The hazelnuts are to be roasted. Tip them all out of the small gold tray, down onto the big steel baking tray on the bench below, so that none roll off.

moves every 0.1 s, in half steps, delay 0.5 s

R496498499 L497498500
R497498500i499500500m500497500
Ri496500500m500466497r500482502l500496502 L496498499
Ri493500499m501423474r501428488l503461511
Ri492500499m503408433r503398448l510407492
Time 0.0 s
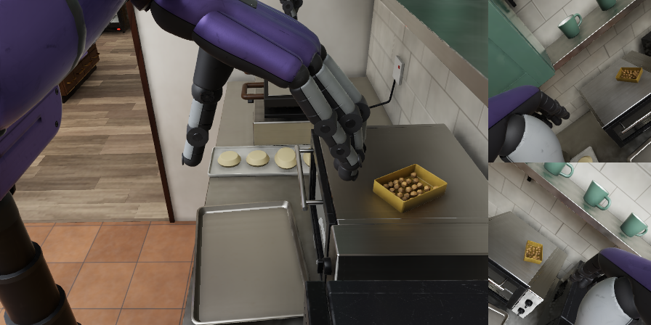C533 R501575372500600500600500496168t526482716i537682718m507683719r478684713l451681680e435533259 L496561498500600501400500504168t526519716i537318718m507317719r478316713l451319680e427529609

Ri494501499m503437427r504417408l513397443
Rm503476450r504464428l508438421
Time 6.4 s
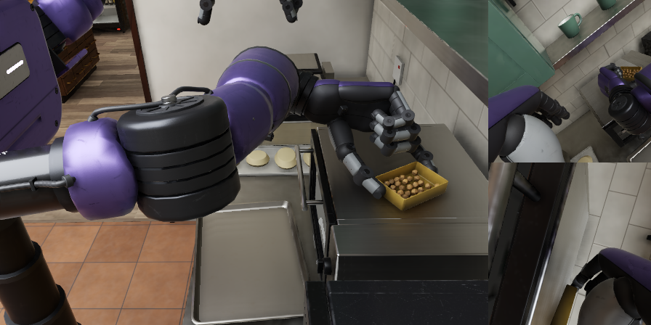C533 R568620418541542419589500545070t526515718i527646719m511576619r483571606l463570596e472558349 L496561498500600501400500504168t526519716i537318718m507317719r478316713l451319680e427529610

Rm500502498r500502498l500501498
Rm500502498r499503499
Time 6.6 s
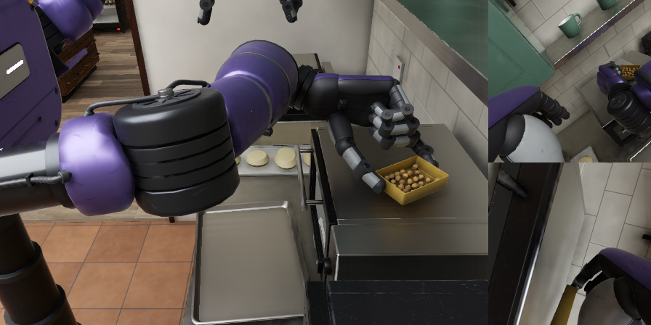C533 R568617418541542419589500546070t526515718i526646719m511576616r483571603l462571593e472556349 L496561498500600501400500504168t526519716i537318718m507317719r478316713l451319680e427529610

R496496499
hold
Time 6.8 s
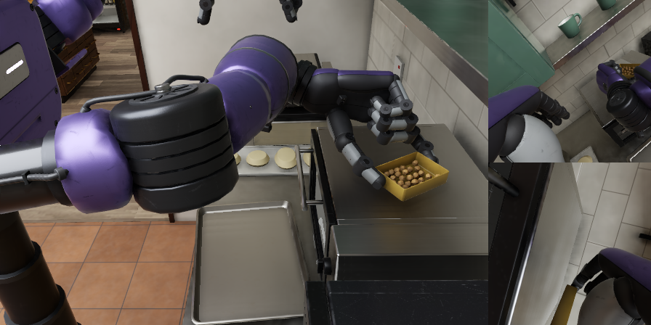C533 R568616418541543419589500545070t526515718i526646719m511576612r483572600l462572591e472555349 L496561498500600501400500504168t526519716i537318718m507317719r478316713l451319680e427529610

R496496499
R496496499
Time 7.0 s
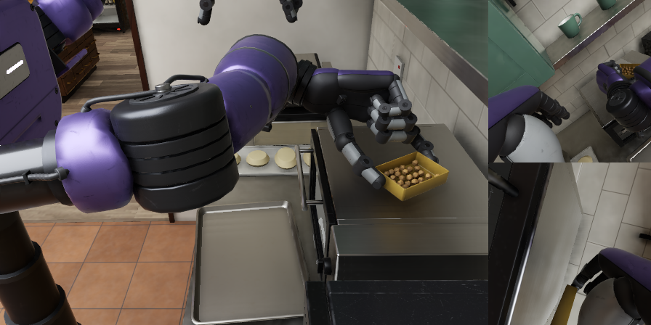C533 R568616418541542419589500545071t526515718i526646719m511577611r483573599l462573589e472555349 L496561498500600501400500504168t526519716i537318718m507317719r478316713l451319680e427529610

R496496499
hold
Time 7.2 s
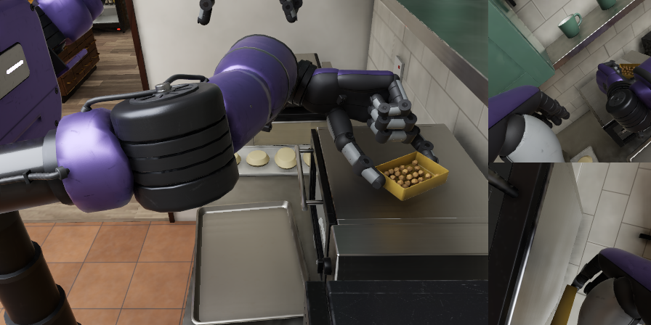C533 R567616418541542419589500545071t526515718i526646719m511579609r482574598l461573589e472555349 L496561498500600501400500504168t526519716i537318718m507317719r478316713l451319680e427529610

hold
R474484511503500500500e501512508
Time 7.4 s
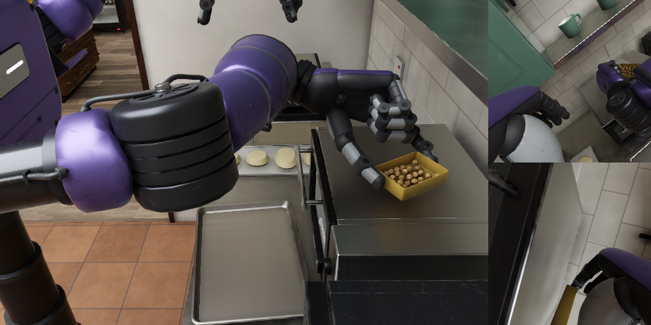C533 R567616418541542419589500545071t526515718i526646719m511579609r482575598l461573589e472555349 L496561498500600501400500504168t526519716i537318718m507317719r478316713l451319680e427529610

R449470521504500501500e500504507
R420464532509500504500e499500504
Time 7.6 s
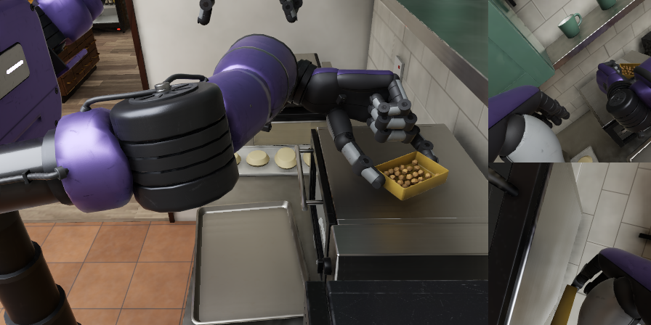C533 R567615418541542419589500545071t526515718i526646719m511579609r482575598l461573589e472555349 L496561498500600501400500504168t526519716i537318718m507317719r478316713l451319680e427529610

R403468534514502508500e499496504
R398478535519502512500e494466505
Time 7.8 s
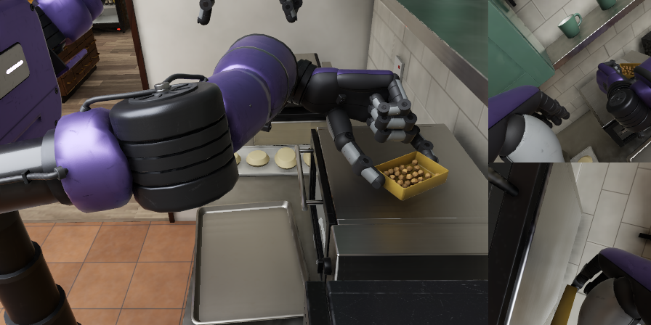C533 R567615418541542419589500545071t526515718i526646719m511579609r482575598l461573589e472555349 L496561498500600501400500504168t526519716i537318718m507317719r478316713l451319680e427529610

R399490533522502514500e487436507
R398492535522504517500e482428507
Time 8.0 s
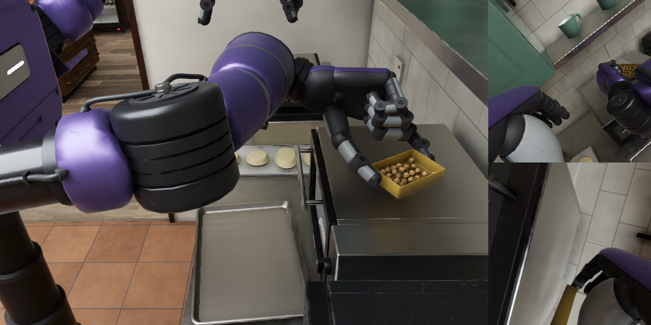C533 R562613420541544420589499546071t526515718i526647719m511579609r482575598l461573589e471554348 L497561498500600501400500504168t526519716i537318718m507317719r478316713l451319680e427529609

R395490535522506517500e490462503
R393490534524504518500e494478498
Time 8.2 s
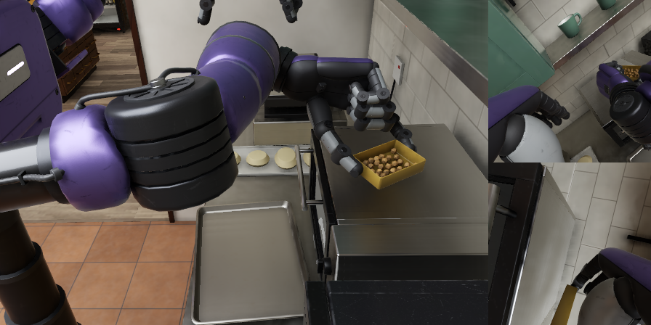C533 R552609424541550424588498547071t526515718i526647719m511579609r482575598l461573589e471552347 L496561498500600500400500504168t526519716i537318718m507317719r478316713l451319680e427529610

R396494531524504518500e494480495
R397494532522504517500e496488492
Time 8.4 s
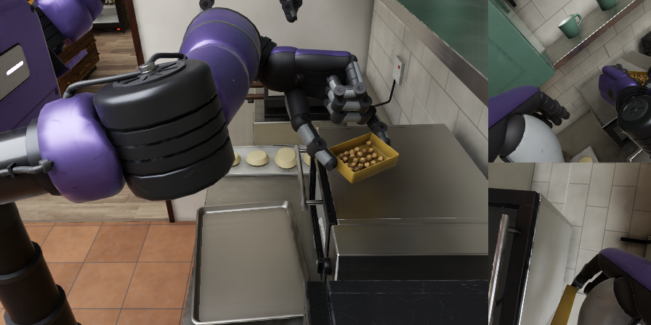C533 R541609428540558429588498548071t526515718i526647719m511579609r482575598l461573589e469544346 L496561498500600500400500504168t526519716i537318718m507317719r478316713l451319680e427529609

R396496534522502517500e493480492
R398504535521502519500e497490490
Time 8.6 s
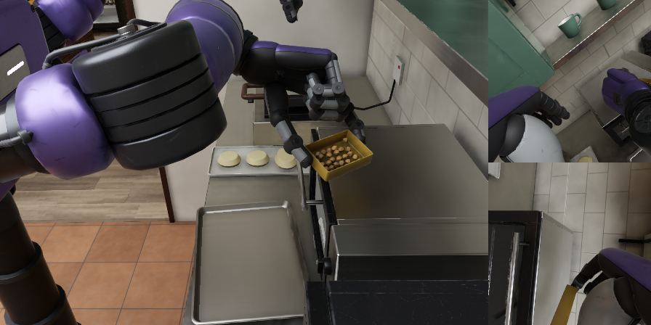C533 R530609432537565434588497547071t526515718i526647719m511579609r482575598l461573589e468537345 L496561498500600500400500504168t526519716i537318718m507317719r478316713l451319680e428529609

R399514533521502519500
R409538534519502517500
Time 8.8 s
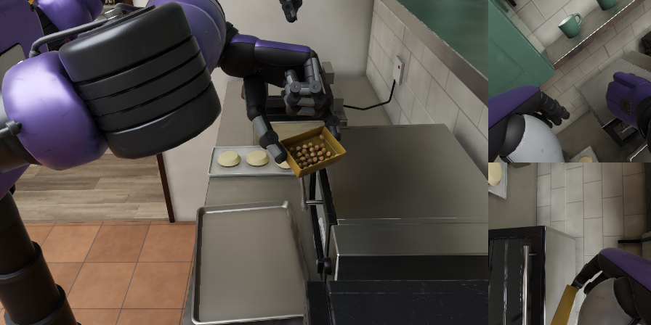C533 R518609436534573441588497547071t526515718i526647719m511579609r482575598l461573589e467533344 L496561498500600500400500504168t526519716i537318718m507317719r478316713l451319680e427529610

R423560532515502514500
R441582528513502513500
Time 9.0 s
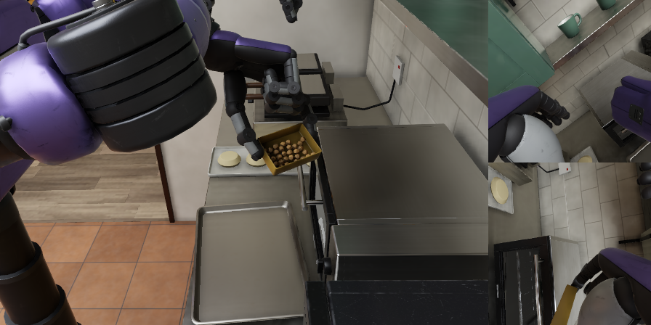C533 R507609440531580448588497548071t526515718i526647719m511579609r482575598l461573589e465530343 L496561498500600500400500504168t526519716i537318718m507317719r478316713l451319680e427529609

R459596524513502513500
R478602516513500513500e523590480
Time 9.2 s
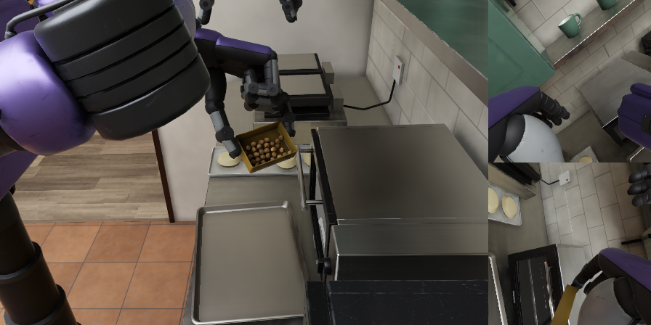C533 R495611444527585455588498548071t526515718i526647719m511579609r482575598l461573589e465530343 L496561498500600500400500504168t526519716i537318718m507317719r478316713l451319680e427529610

R493604510514500511500e521594466
R497606508516500509500e516592462
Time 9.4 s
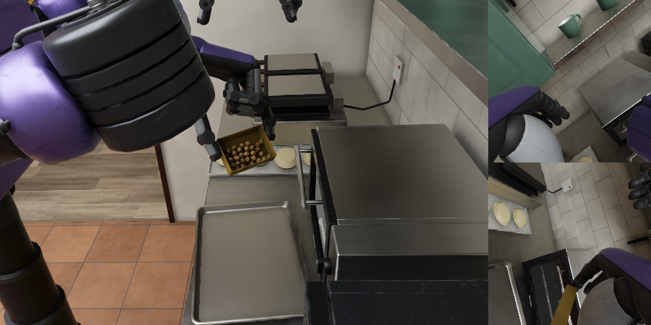C533 R487617448523589461588498548071t526515718i526647719m511579609r482575598l461573589e467534344 L496561498500600500400500504168t526519716i537318718m507317719r478316713l451319680e427529610

R498604506516500509500e513590457
R498594506515498507500e510586454
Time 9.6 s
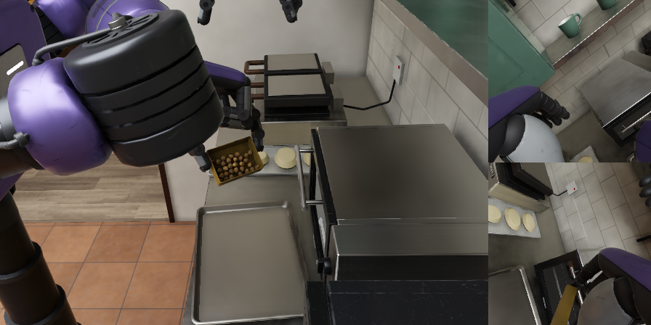C533 R482628451520592466588499547071t526515718i526647719m511579609r482575598l461573589e469541345 L496561498500600500400500504168t526519716i537318718m507317719r478316713l451319680e427529609

R499582504514498505500e506584456
R496574505512500504500e503594460
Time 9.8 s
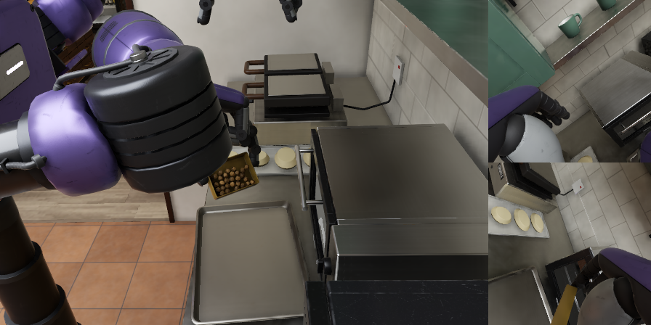C533 R481640453516594470588500547071t526515718i526647719m511579609r482575598l461573589e471550344 L496561498500600500400500504168t526519716i537318718m507317719r478316713l451319680e427529610

R499562504512500504500e500584457
R502544497518502506500
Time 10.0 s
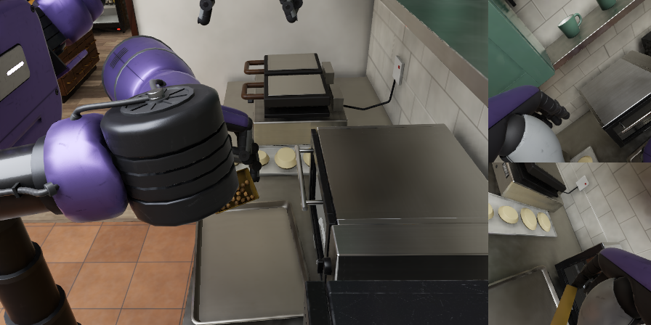C533 R481652454513596474588501547071t526515718i526647719m511579609r482575598l461573589e472558342 L496561498500600501400500504168t526519716i537318718m507317719r478316713l451319680e427529609

R506520489523504510500
R507504480530506513500
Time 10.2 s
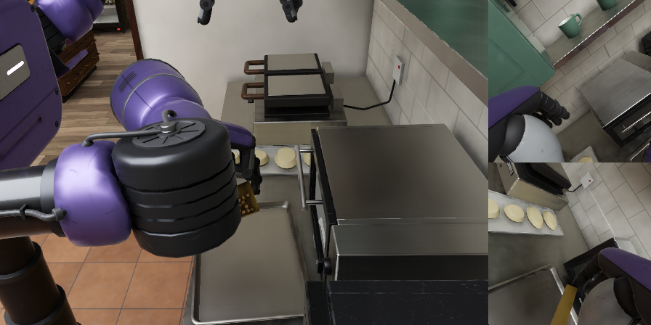C533 R481661455511597479588501547071t526515718i526647719m511579609r482575598l461573589e473566339 L496561498500600500400500504168t526519716i537318718m507317719r478316713l451319680e427529610

R511498479533506516500
R513498477535506517500
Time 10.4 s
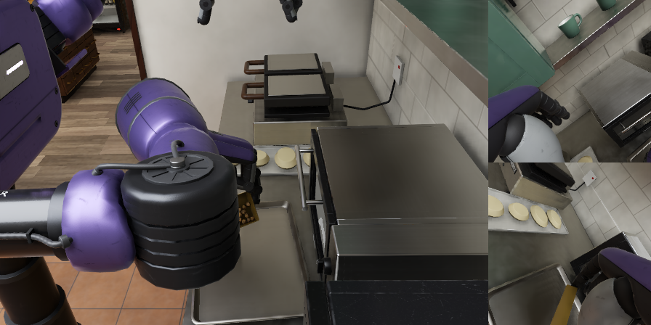C533 R481669456509598482588501547071t526515718i526647719m511579609r482575598l461573589e473575336 L496561498500600501400500504168t526519716i537318718m507317719r478316713l451319680e427529609

R512498481536508515500
R511502483535508514500
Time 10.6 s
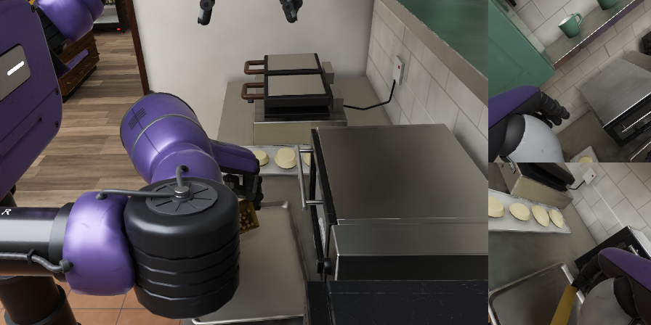C533 R482672455505599489589500546071t526515718i526647719m511579609r482575598l461573589e472579329 L496561498500600500400500504168t526519716i537318718m507317719r478316713l451319680e427529610

R509502484532508514500
R508500486533508513500
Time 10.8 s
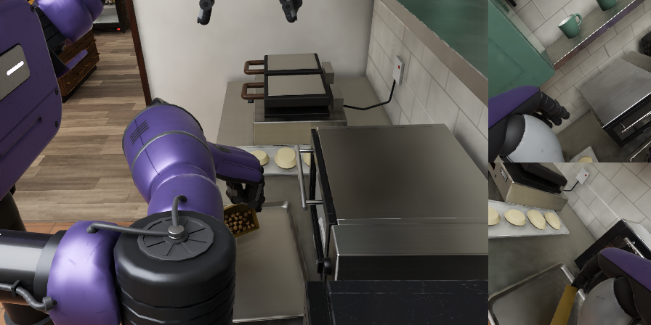C533 R482672454501600498590500544071t526515718i526647719m511579609r482575598l461573589e472581324 L496561498500600500400500504168t526519716i537318718m507317719r478316713l451319680e427529610

R508500486531508511500
R507502485531508511500
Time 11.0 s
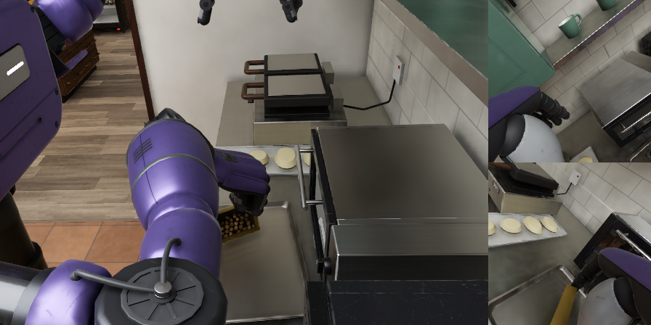C533 R484672453493599514591500542071t526515718i526647719m511579609r482575598l461573589e467590306 L496561498500600500400500504168t526519716i537318718m507317719r478316713l451319680e427529610

R507502485533506510500
R507504485533506510500
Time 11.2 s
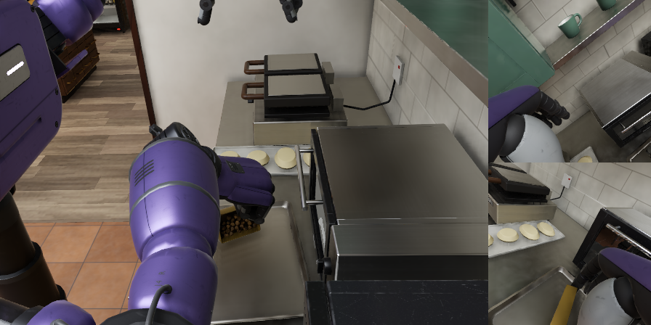C533 R485672452488596526592500540071t526515718i526647719m511579609r482575598l461573589e463595297 L496561498500600500400500504168t526519716i537318718m507317719r478316713l451319680e427529610

R507504485533508510500
R504506485533508510500
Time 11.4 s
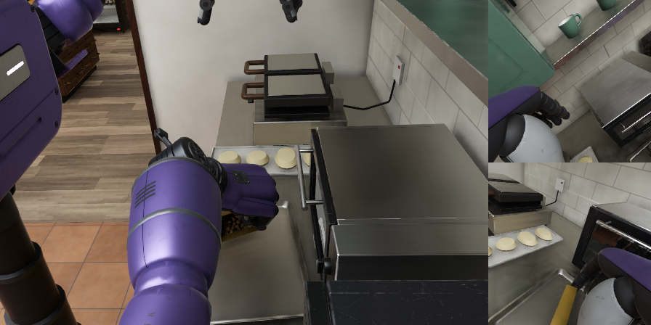C533 R486672451485592537593500537071t526515718i526647719m511579609r482575598l461573589e458601289 L496561498500600500400500504168t526519716i537318718m507317719r478316713l451319680e427529610

R504508485533506510500
R504510485533506510500
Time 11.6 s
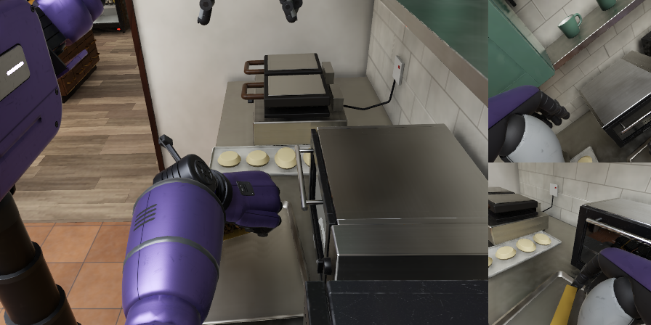C533 R486672451482586548593500536071t526515718i526647719m511579609r482575598l461573589e453607282 L496561498500600500400500504168t526519716i537318718m507317719r478316713l451319680e427529610

R504510485534508511500
R502512481537510511500
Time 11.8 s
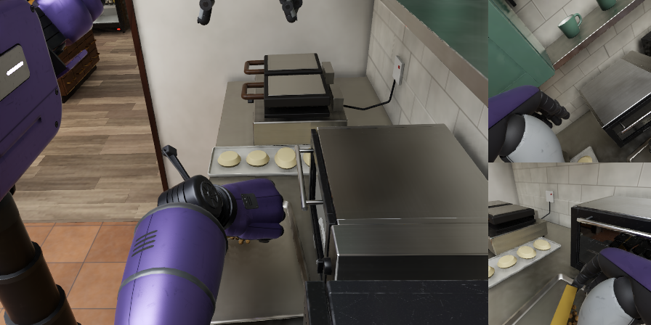C533 R487672450479579558594500534071t526515718i526647719m511579609r482575598l461573589e447612275 L496561498500600500400500504168t526519716i537318718m507317719r478316713l451319680e427529610

R501508478538508509500
R501498476538508509500
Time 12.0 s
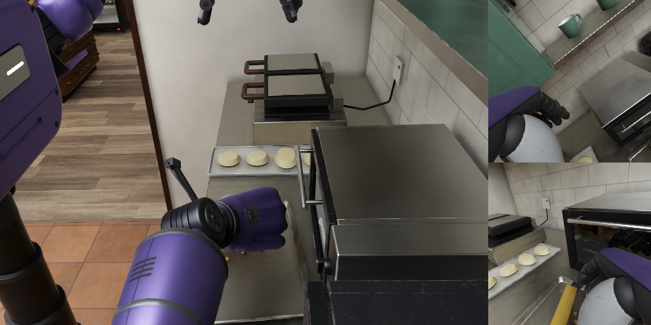C533 R488672449477571567595500532071t526515718i526647719m511579609r482575598l461573589e441618270 L496561498500600500400500504168t526519716i537318718m507317719r478316713l451319680e427529610

R501490478537508511500
R498490486531508509500
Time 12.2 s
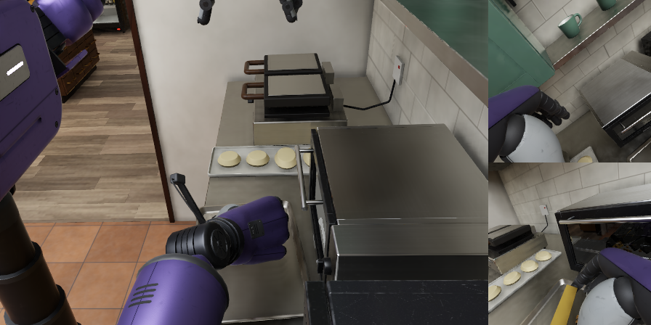C533 R488673448476561575595500531071t526515718i526647719m511579609r482575598l461573589e435624266 L496561498500600500400500504168t526519716i537318718m507317719r478316713l451319680e427529610

R497492490521506506500
R496496495510504503500
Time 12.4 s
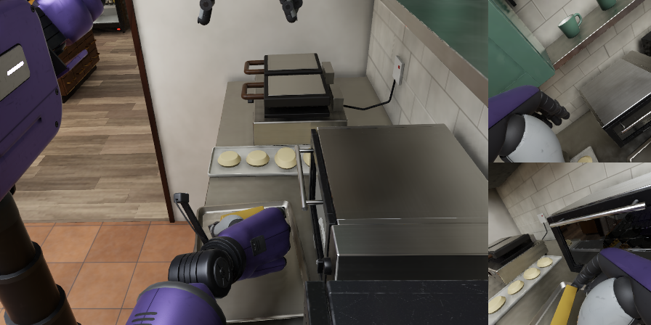C533 R489673446475549583596500529071t526515718i526647719m511579609r482575598l461573589e428630263 L496561498500600500400500504168t526519716i537318718m507317719r478316713l451319680e427529610

hold
R496498502502502501500
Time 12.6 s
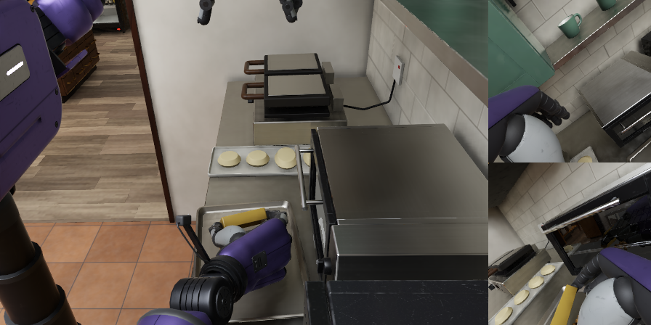C533 R489671444475536590596500527071t526515718i526647719m511579609r482575598l461573589e422634260 L496561498500600500400500504168t526519716i537318718m507317719r478316713l451319680e427529610

hold
hold
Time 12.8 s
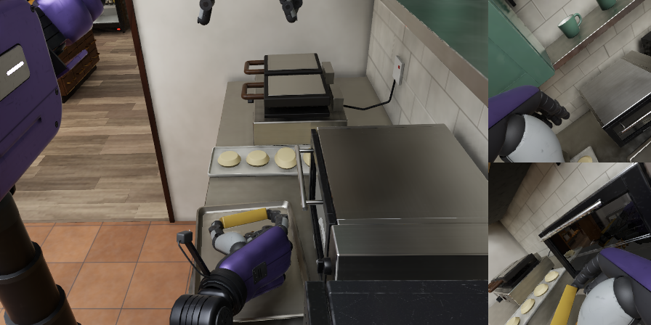C533 R489670443476528593597499525071t526515718i526647719m511579609r482575598l461573589e418638260 L496561498500600500400500504168t526519716i537318718m507317719r478316713l451319680e427529609

hold
hold
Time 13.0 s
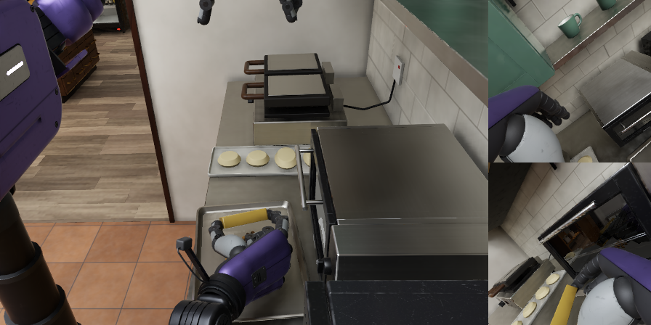C533 R490669443477526594597499524071t526515718i526647719m511579609r482575598l461573589e416640260 L496561498500600500400500504168t526519716i537318718m507317719r478316713l451319680e427529609

R496500505
R495500506
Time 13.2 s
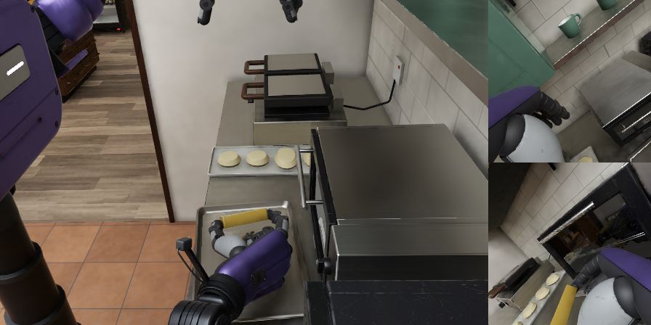C533 R490669443477526594597500524071t526515718i526647719m511579609r482575598l461573589e416640260 L496561498500600501400500504168t526519716i537318718m507317719r478316713l451319680e427529609

hold
hold
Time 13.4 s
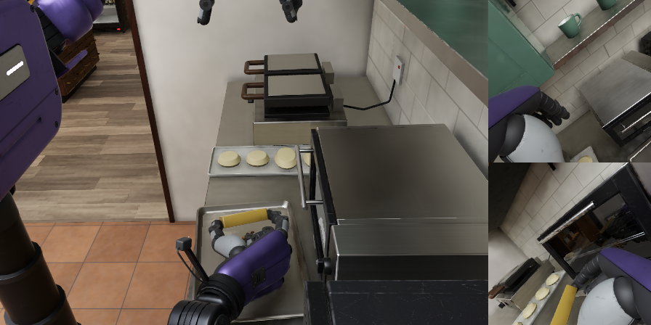C533 R490669443477526594597500524071t526515718i526647719m511579609r482575598l461573589e416641260 L496561498500600501400500504168t526519716i537318718m507317719r478316713l451319680e427529609

hold
R493474500490500497500
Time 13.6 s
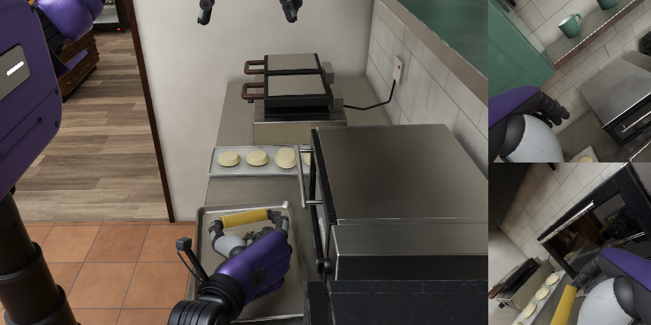C533 R490669443477526594597500524071t526515718i526647719m511579609r482575598l461573589e416641260 L496561498500600501400500504168t526519716i537318718m507317719r478316713l451319680e427529609

R490446497476498495500
R488418496464498490500e563414490
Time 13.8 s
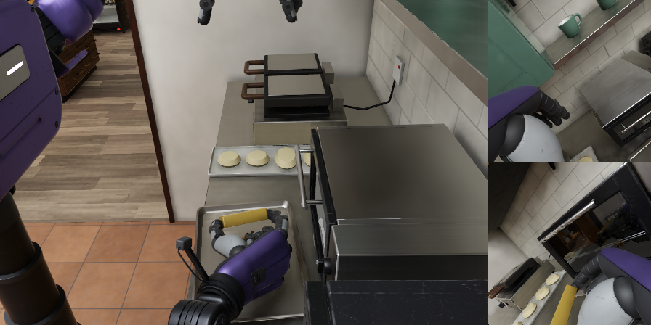C533 R489670444477526594597500524071t526515718i526647719m511579609r482575598l461573589e416641260 L496561498500600501400500504168t526519716i537318718m507317719r478316713l451319680e427529609

R484406498459496488500e569416502
R480406500457494490500e575424517
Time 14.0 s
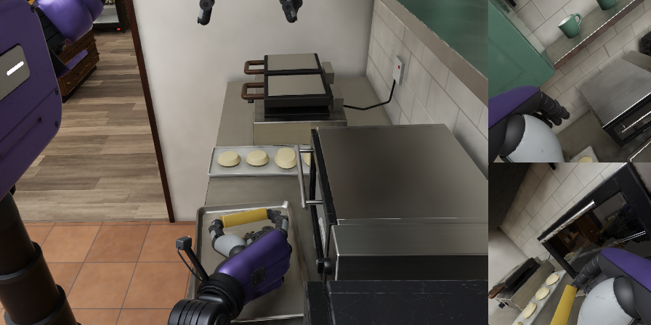C533 R489670443477526594597500524071t526515718i526647719m511579609r482575598l461573589e416641260 L496561498500600501400500504168t526519716i537318718m507317719r478316713l451319680e427529609

R479414501460492490500e582414525
R480420503463490489500
